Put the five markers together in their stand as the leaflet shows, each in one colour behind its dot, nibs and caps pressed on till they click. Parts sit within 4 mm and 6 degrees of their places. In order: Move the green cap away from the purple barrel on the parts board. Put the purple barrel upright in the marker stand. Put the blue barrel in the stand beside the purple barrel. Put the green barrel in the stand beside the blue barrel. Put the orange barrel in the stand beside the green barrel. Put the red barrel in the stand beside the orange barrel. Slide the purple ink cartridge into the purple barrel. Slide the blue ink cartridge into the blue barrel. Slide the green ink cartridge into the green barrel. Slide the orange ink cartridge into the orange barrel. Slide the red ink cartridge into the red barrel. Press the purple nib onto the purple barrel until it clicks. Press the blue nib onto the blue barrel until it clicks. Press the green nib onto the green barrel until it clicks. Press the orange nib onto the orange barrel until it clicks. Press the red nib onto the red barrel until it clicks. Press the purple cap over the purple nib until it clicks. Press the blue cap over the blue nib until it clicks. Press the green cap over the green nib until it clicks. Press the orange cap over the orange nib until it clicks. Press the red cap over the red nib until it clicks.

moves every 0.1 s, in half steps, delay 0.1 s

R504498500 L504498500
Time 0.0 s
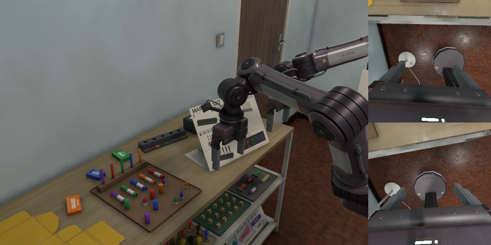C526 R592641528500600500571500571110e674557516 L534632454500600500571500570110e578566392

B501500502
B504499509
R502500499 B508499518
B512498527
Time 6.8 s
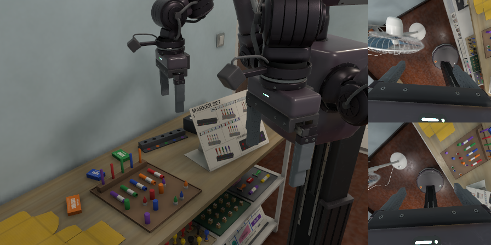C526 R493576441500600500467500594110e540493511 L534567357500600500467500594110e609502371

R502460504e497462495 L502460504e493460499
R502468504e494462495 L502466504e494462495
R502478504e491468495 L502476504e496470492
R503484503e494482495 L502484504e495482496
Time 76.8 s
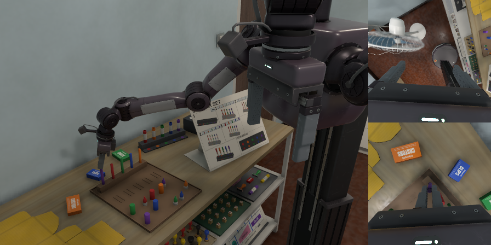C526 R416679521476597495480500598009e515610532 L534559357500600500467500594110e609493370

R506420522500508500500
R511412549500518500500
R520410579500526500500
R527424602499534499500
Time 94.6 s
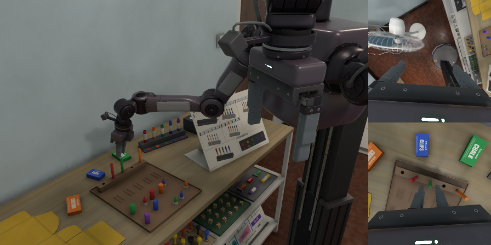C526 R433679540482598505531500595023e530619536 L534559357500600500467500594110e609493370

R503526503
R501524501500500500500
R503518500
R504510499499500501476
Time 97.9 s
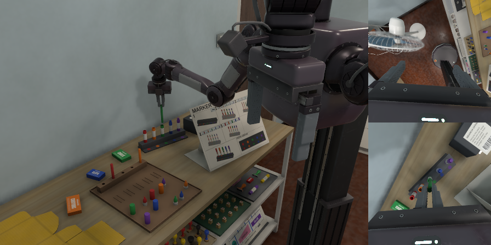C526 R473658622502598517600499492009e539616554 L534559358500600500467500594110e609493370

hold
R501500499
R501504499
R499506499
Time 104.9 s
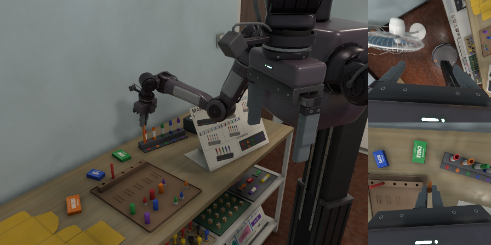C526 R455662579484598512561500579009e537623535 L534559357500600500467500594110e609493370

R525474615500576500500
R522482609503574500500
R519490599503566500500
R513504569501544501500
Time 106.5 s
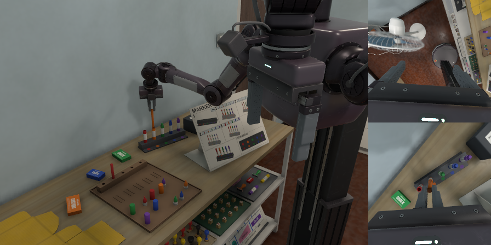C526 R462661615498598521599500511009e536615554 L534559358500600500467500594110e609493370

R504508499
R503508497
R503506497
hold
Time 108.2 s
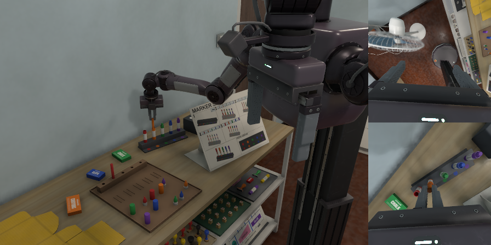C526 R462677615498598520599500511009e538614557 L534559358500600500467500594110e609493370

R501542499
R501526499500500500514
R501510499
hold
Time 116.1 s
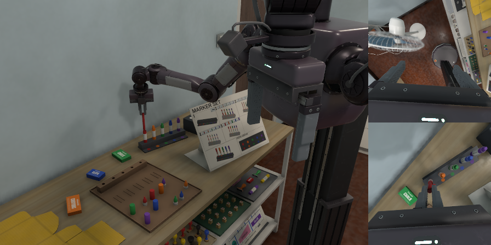C526 R452663607498597523599500512009e531611556 L534559358500600500467500594110e609493370

hold
hold
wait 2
R500496497
hold
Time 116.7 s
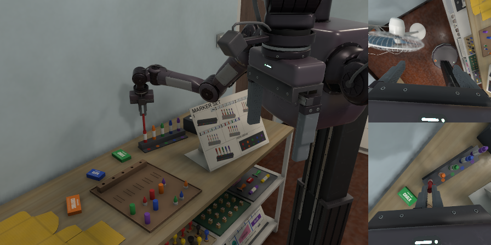C526 R452663608498597523599500511009e531611556 L534559358500600500467500594110e609493370

hold
hold
R504510499
R504528499
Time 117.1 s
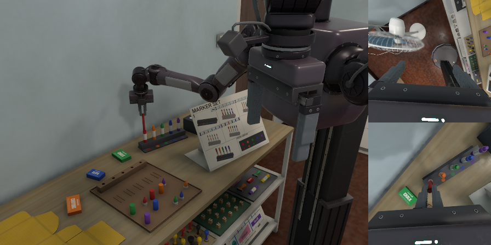C526 R451664607498597523599500511009e531611556 L534559358500600500467500594110e609493370

R504546499
R503556500e501492513
R503560500e499490511
R504556499e497492505
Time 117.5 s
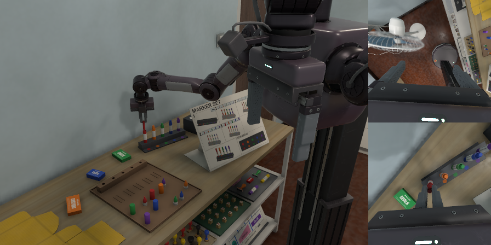C526 R451677608498597523599499511009e532610558 L534559358500600500467500594110e609493370

R503542497
R503526497501500501514
R504512499
R504502499
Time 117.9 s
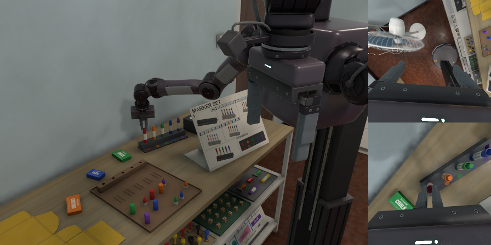C526 R452684608498597523599500511009e531609558 L534559358500600500467500594110e609493370

hold
hold
hold
R503494497
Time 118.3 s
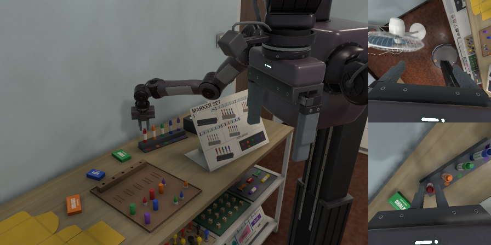C526 R452684608498597523599500511023e531609558 L534559358500600500467500594110e609493370

R502474496
R504454486499502501500
R503454449499508501500
R502466409500514500505
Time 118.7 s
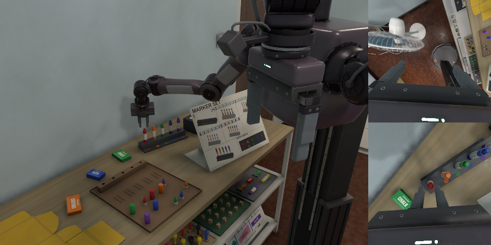C526 R452677605497597523600501510023e533611557 L534559358500600500467500594110e609493370

R508480386500518500500
R512490379500520500500
R520498378500522500500
R526502380499522499500
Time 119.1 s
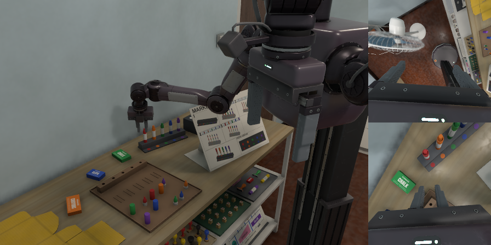C526 R453674581500597523600501496028e538620546 L534559357500600500467500594110e609493370

R533506381499522499500
R542510385500522500500
R549516389500520500500
R553522391499520501500
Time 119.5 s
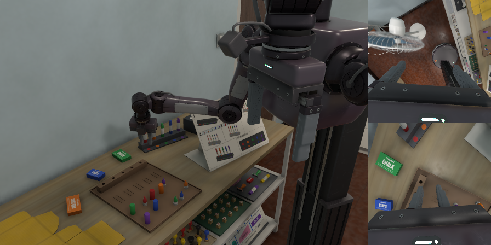C526 R462676552504597522597501478028e550626535 L534559357500600500467500594110e609493370

R558530397499520501500
R562538404499520499500
R558550418499518499500
R550560436499514499500
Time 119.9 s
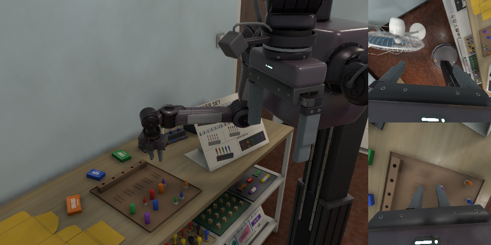C526 R473683532507597521593501464028e558628532 L534559357500600500467500594110e609493370

R532558464
R512546487499502501500
R504526499
R501508501
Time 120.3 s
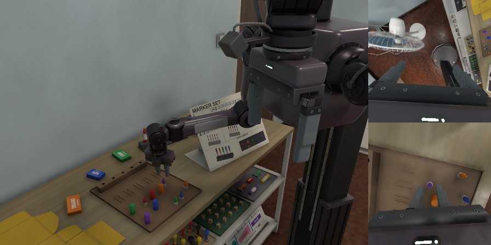C526 R479695525508598521592501460028e562628532 L534559357500600500467500594110e609493370

R501500501500500500500
hold
R501500501
R500514503
R500530503499500499500
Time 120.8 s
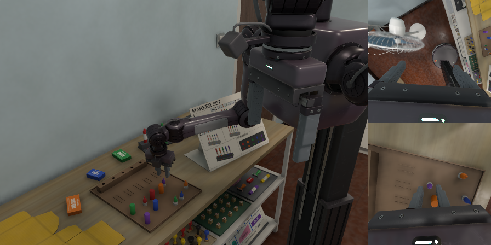C526 R479696525508598521592501460028e562628532 L534559357500600500467500594110e609493370

R501538504
R501538501
R501528501
R501516501501500501471
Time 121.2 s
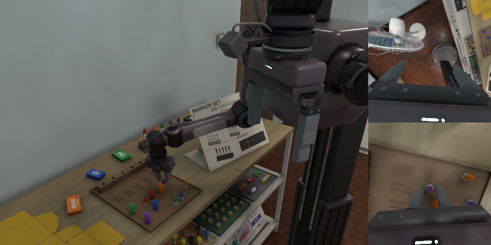C526 R479703526509598520592500460028e560628532 L534559357500600500467500594110e609493370

R503506500
hold
hold
R501500501
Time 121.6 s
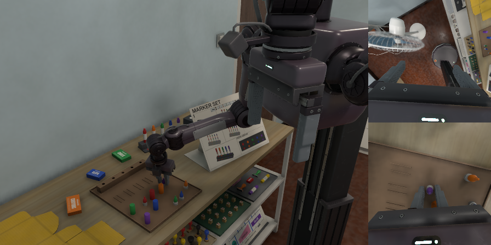C526 R479705526509597521592500460016e560628532 L534559357500600500467500594110e609493370

hold
R501496501
R501478501
R501458507
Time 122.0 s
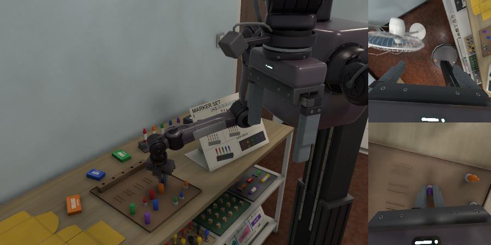C526 R479705526509597521592500460013e560628532 L534559357500600500467500594110e609493370

R494440532499504499500
R488432562499506499500
R484436587500506500500
R484446605501508499500
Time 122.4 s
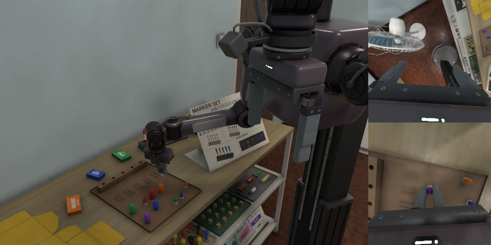C526 R477691535509598520590500457013e561628532 L534559357500600500467500594110e609493370

R487454614500508500500
R491460616501508501500
R498466617503510500500
R502470619501510499500
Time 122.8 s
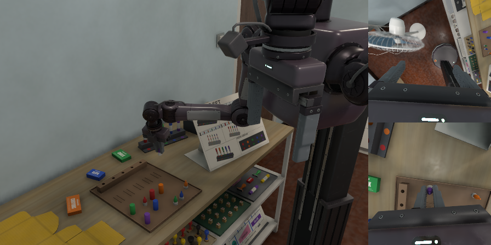C526 R474682560511598519587500451013e557627535 L534559357500600500467500594110e609493370

R509472621500508500500
R515474618501510501500
R519476617501510501500
R525478618500510500500
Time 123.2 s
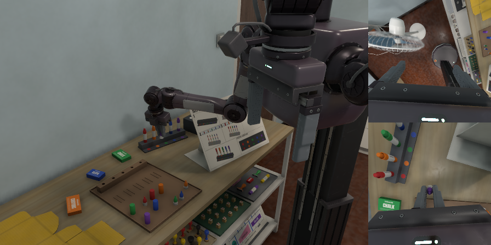C526 R476676586512598518583500445013e552625541 L534559357500600500467500594110e609493370

R532480616500510500500
R536482615503508500500
R543486614503508500500
R549488612501510499500
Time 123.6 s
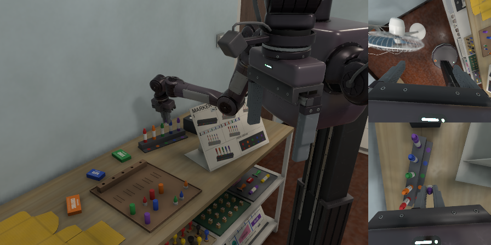C526 R482673609513598517580500440013e549622548 L534559358500600500467500594110e609493370

R551490602500510500500
R547496592501508501500
R538508563
R522516534501502499500e501484526
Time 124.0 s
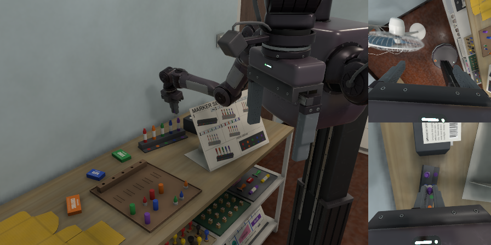C526 R493672634514598516575500434013e547615560 L534559358500600500467500594110e609493370

R511512512e502490514
Re501496504
hold
hold
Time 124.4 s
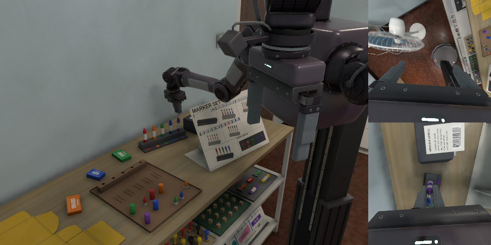C526 R495674637515597516575500434013e547614561 L534559358500600500467500594110e609493370

hold
R501504499
R501512499
R503518497
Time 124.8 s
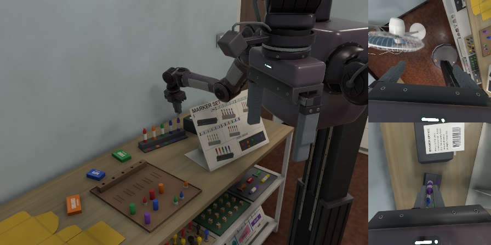C526 R495675637515597516575499434013e547614562 L534559358500600500467500594110e609493370

R503522497501500501500
R501524499
R501522499
R501516499
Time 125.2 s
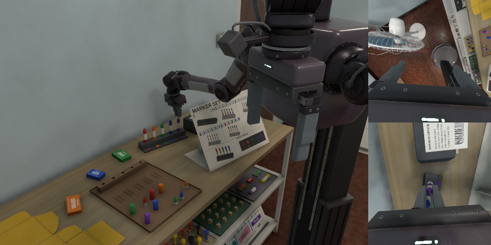C526 R495680637515597517575500434013e547614562 L534559358500600500467500594110e609493370

R501512499
R503514497
R504516499
R504518499
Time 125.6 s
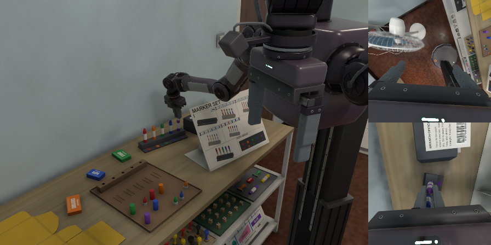C526 R494682637515597517575501434013e546613562 L535559357500600500467500594110e609493370

R503522497
hold
R506522497
hold
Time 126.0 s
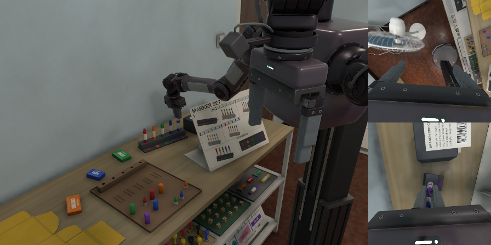C526 R494682637515597518575501434013e546613562 L535559357500600500467500594110e609493370

hold
R503522497
hold
R501502504500500500500
R503494500497500500500
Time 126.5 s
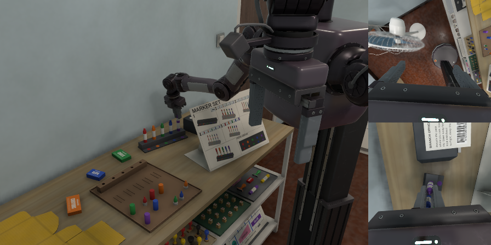C526 R494682637515597518575501434013e546613562 L535559357500600500467500594110e609493370

R504486499
hold
R504490496
hold
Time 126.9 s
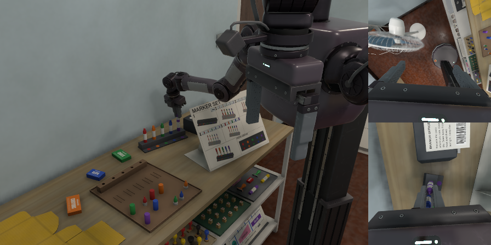C526 R494681637515598516575500434013e546614562 L534559358500600500467500594110e609493370

hold
hold
R503500500
R503500500
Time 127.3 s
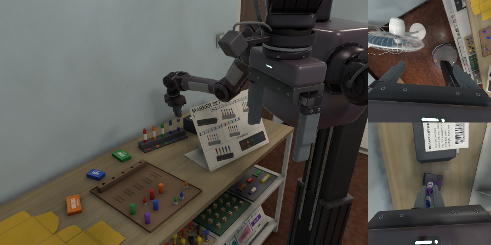C526 R495680637515597517575500434013e547614562 L534559357500600500467500594110e609493370

R503500500
hold
hold
hold
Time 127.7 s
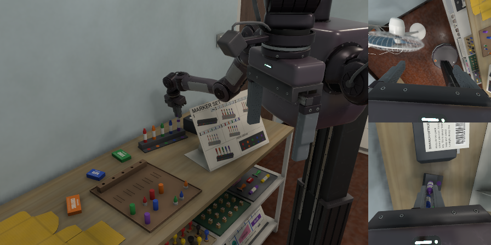C526 R495681637515597516575500434013e546613562 L534559358500600500467500594110e609493370

hold
R503504500
R503508500500500500515
hold
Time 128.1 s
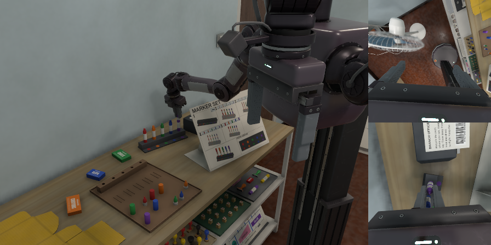C526 R495682637515598516575500434013e546613562 L534559358500600500467500594110e609493370

hold
hold
R501494499
R501472499
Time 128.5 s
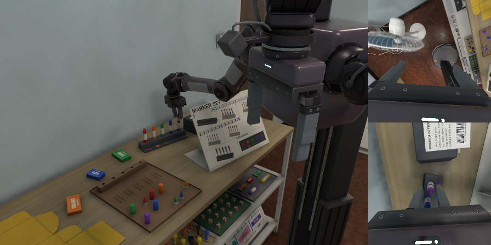C526 R495682637515597516575500434028e546613562 L534559358500600500467500594110e609493370

R499448493
R484448461500498500500
R463464423500496500500
R452484395500494500500
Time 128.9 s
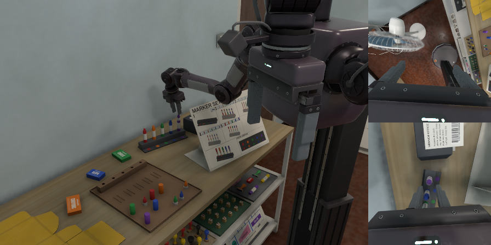C526 R490672629514597517576500435028e547617557 L534559358500600500467500594110e609493370

R451498383499492501500
R456508376499492501500
R462510376500492500500
R470512374499492499500
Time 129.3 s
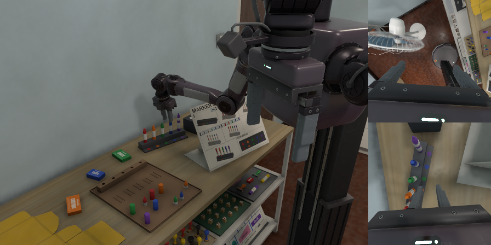C526 R481673606513598518579500439028e549622548 L534559357500600500467500594110e609493370

R477512373497492500500
R483512370499492501500
R493514369499492501500
R502516370499492501500
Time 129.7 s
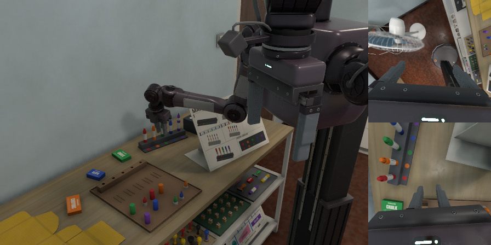C526 R476676577512598518583500444028e554626539 L534559357500600500467500594110e609493370

R509516372499492501500
R518518374497492500500e531508469
R527520374497492500500
R534522376499492501500
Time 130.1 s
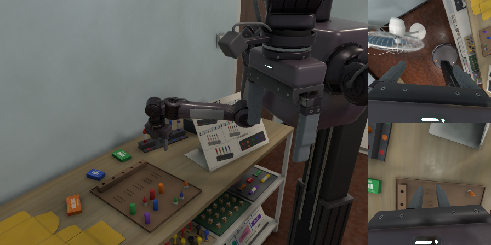C526 R478679549510598518586500449028e562628533 L534559357500600500467500594110e609493370

R539524379499492501500
R548524382497492500500
R553528385499492499500
R555532394500494500500
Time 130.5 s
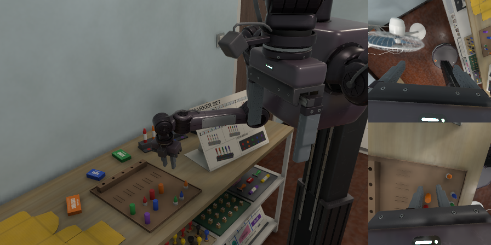C526 R489686518509598518589500455028e571628532 L534559357500600500467500594110e609493370

R552536408499494501500
R539540438
R521540470497498500500
R509524489
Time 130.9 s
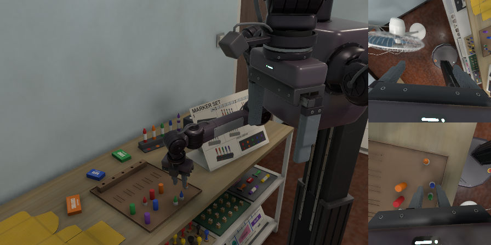C526 R497694504508598518591501458028e573628534 L534559357500600500467500594110e609493370

R501506499
R500500503
R501500501500500500500
hold
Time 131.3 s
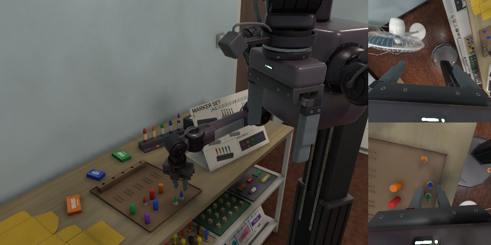C526 R497695503508598518591500458028e573628534 L534559357500600500467500594110e609493370

hold
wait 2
R500498503
R498498504
hold
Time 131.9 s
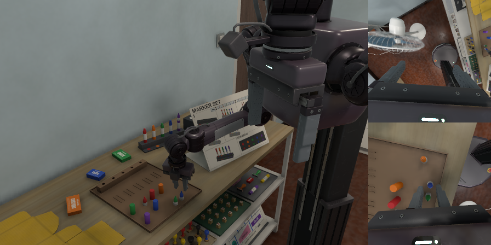C526 R497695503508598518591500458028e573628534 L534559357500600500467500594110e609493370

hold
hold
R504514502
R507532502
R505540503
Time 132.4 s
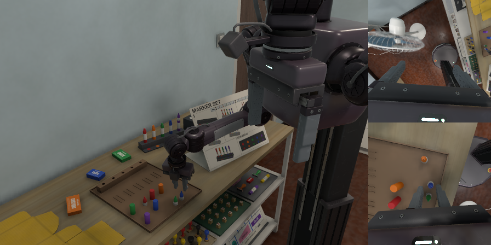C526 R497698504508598518591500458028e573628533 L534559357500600500467500594110e609493370

R503538503
R501528501
R500516500500500500471
R503508500
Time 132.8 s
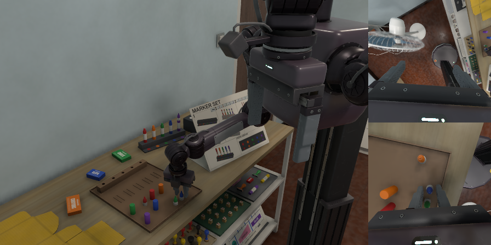C526 R498705504508598518591500458028e572628533 L534559357500600500467500594110e609493370

hold
hold
hold
hold
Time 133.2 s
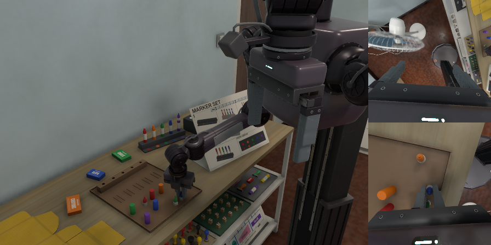C526 R498706504508598518591500458013e572628533 L534559357500600500467500594110e609493370

R500496503
R498478507
R492458518
R475450550500504500500
